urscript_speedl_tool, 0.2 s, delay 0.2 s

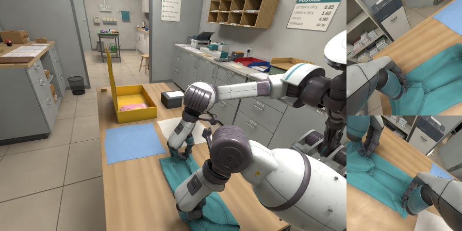R 89 492 501, 34 93 15, -86 37 -36, 0, tips 22 54 150, 25 72 154, 6 66 152. L 110 484 279, 34 93 15, 85 -37 37, 0, tips 21 -54 151, 29 -71 154, 6 -67 153. Base. Camera 525, 4 52 86, 100 -7 0

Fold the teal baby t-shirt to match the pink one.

speedl(in_tool([0.001, 0.013, -0.009, -0.24, 0.01, 0.00]), a=5) # right
rq_move(255) # right
set_thumb([-0.006, -0.019, 0.014]) # right
set_index([0.003, 0.009, 0.010]) # right
set_middle([-0.002, -0.001, 0.007]) # right
speedl(in_tool([-0.001, -0.013, -0.009, 0.24, -0.01, 0.00]), a=5) # left
rq_move(255) # left
set_thumb([-0.004, 0.013, 0.007]) # left
set_index([0.002, -0.009, 0.007]) # left
set_middle([0.000, 0.000, 0.000]) # left
set_base([0.000, 0.000, 0.00])
